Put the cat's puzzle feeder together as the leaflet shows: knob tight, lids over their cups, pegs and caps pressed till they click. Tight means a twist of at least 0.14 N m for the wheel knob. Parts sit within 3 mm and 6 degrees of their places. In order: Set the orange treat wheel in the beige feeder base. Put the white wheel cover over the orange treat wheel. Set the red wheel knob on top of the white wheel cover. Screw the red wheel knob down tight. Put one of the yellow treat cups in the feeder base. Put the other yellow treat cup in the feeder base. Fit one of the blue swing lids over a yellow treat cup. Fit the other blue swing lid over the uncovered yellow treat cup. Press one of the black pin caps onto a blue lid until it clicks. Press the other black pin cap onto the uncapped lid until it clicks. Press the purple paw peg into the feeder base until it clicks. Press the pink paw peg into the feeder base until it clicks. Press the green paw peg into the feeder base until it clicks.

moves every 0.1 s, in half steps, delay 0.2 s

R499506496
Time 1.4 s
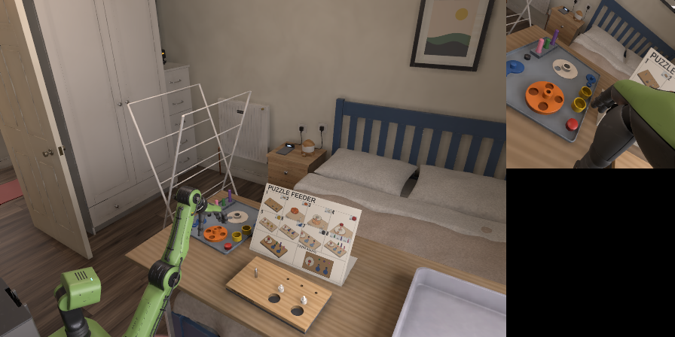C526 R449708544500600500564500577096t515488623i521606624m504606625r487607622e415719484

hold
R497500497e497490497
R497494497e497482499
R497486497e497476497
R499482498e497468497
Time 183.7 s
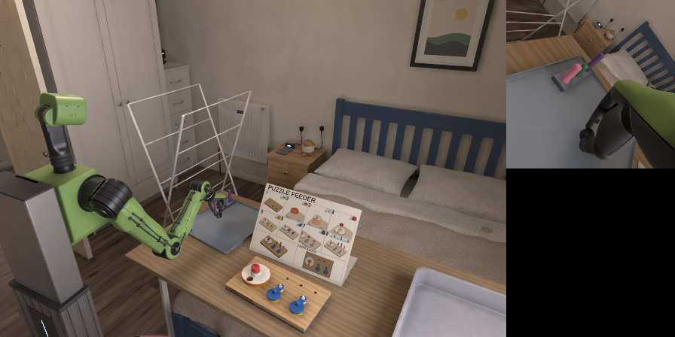C526 R453731601518598492542500591006t515532624i516561625m507545563r490544555e409719524

R509498488
R503500497500502500500
hold
hold
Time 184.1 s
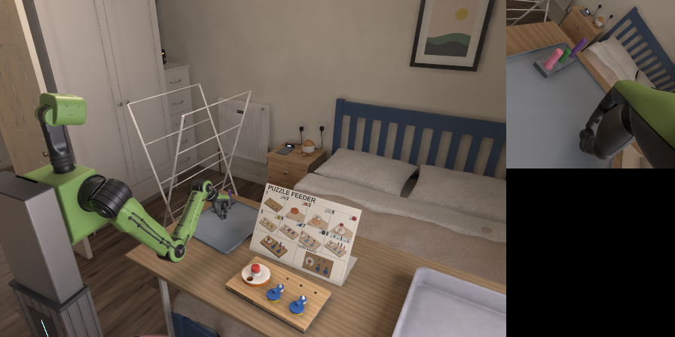C526 R458729595518598489550500587006t515532624i516561625m507545563r490544555e413719520

hold
B500500492
B500500477
R502502499 B500500460
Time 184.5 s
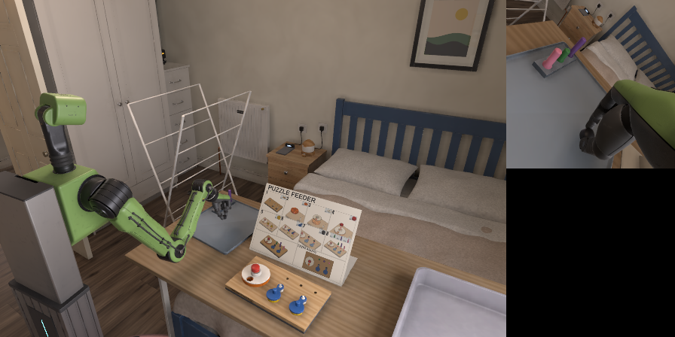C526 R458729594518598489551500586006t515532624i516561625m507545563r490544555e413719520

R501502497500500500500 B500500448
B500500438
B500500433
R500502500 B500500432
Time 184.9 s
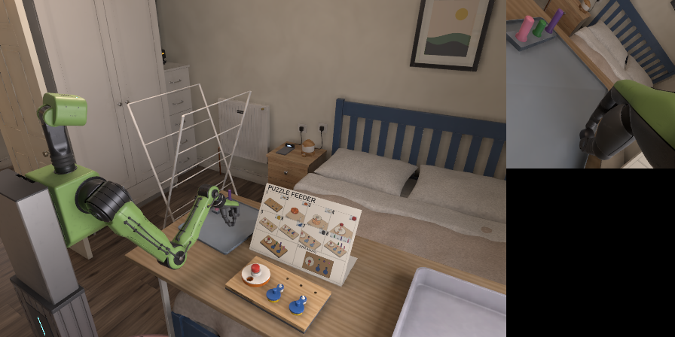C526 R470729577517598487562500579006t515532624i516561625m507545563r490544555e415719511

R500502500 B500500436
Rt503517494 B500500442
B500500453
R499502503 B500500468
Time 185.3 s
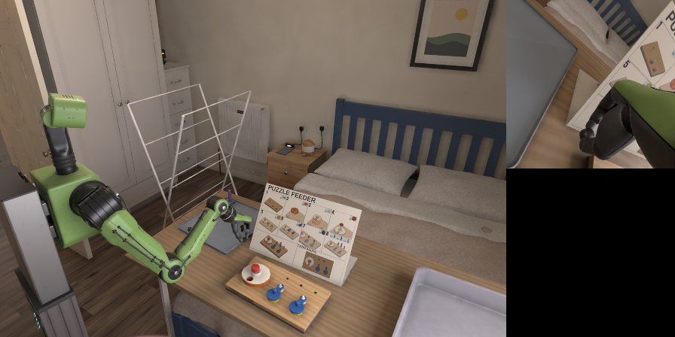C526 R483729548514598484576500565006t515532624i516561625m507545563r490544555e417719494

B500500484
R499502504
hold
hold
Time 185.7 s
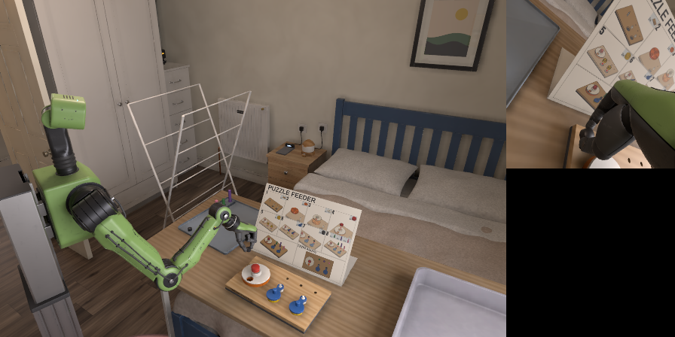C526 R487729535512598483581500558005t516533624i516561625m507545563r490544555e416719486

hold
R500500500
R501492497
R506482492497502499500
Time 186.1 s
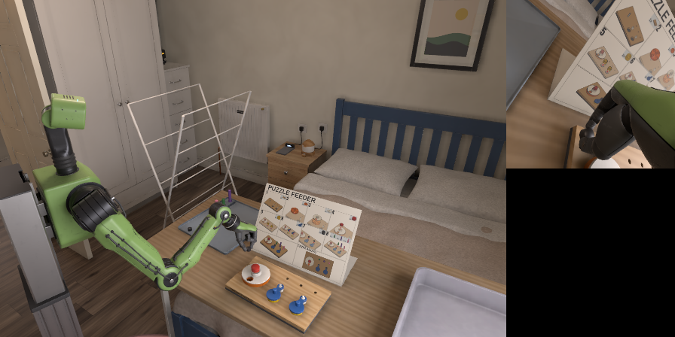C526 R487729536512598483581500558005t516533624i516561625m507545563r490544555e416719486

R515480478497506497500
R525482463497512497500
R530488458500520500500
R531496455503528503500
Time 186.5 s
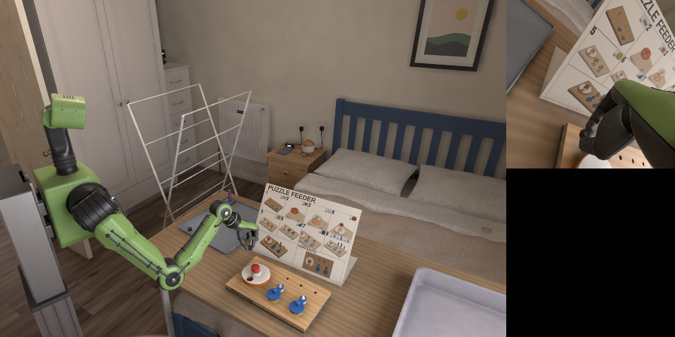C526 R489725532513597481583500555005t516533624i516561625m507545563r490544555e418718485

R538500446503534501500
R546500433500536500500
R550502425499534498500
R550502425499534498500
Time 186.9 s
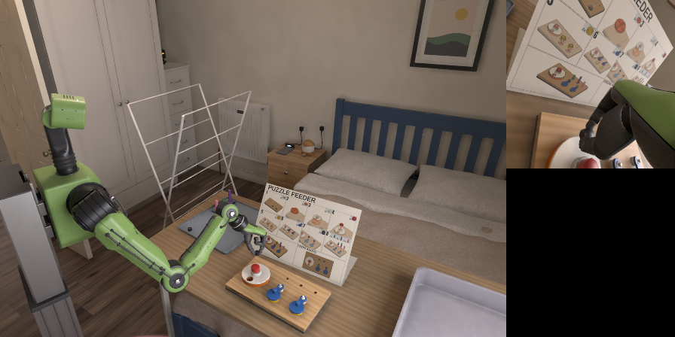C526 R497723521507598480593500536005t516533624i516561625m507545563r490544555e424714479

R547502430500534500500
R544502433500534500500
R537504442504534499500
R530508453506532500500
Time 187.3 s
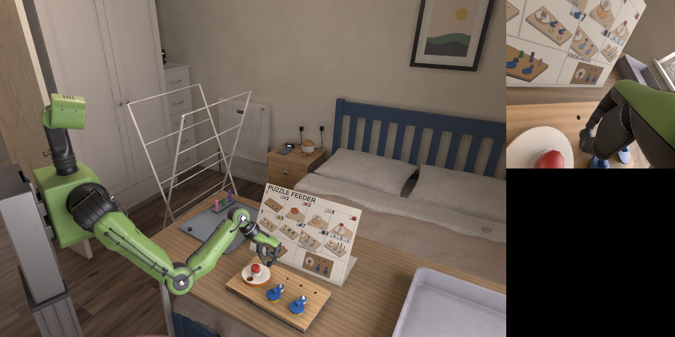C526 R508723505502598479599500510005t516533624i516561625m507545563r490544555e431709470

R528522458500518500500
R528536460494506500500
R518538472496500499500
R506530492497498499500
